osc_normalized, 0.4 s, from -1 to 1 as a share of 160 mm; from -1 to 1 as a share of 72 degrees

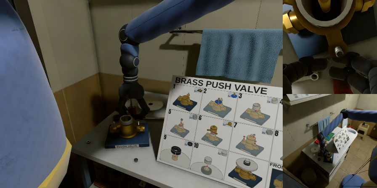R 704 35 832, -1 0 -100, -4 100 0, 4, tips 0 -16 159, 15 12 161, -15 9 159. Camera 69 -281 1276, 84 36 -42, 37 -93 -4

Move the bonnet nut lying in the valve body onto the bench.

[0.009, 0.002, 0.025, 0.000, 0.000, 0.000, 1.00, 0.000, 0.000, 0.000, 0.000, 0.000, 0.000, 0.000, 0.000, 0.000]
